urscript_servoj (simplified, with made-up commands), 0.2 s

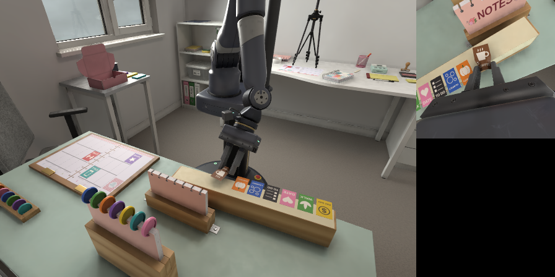R joints -39 50 101 89 -29 131, 510 224 872, 63 -11 -77, -17 -99 0, 26. Torso joints 540. Base. Camera 977 420 1293, -74 -41 -53, -48 88 -1
servoj([-0.6748, 0.8703, 1.7669, 1.5608, -0.4985, 2.2930])
rq_move(194)
set_torso([0.540])
set_base([0.000, 0.000, 0.0000])

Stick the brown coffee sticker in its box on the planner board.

servoj([-0.6747, 0.8195, 1.7729, 1.6430, -0.5004, 2.1985])
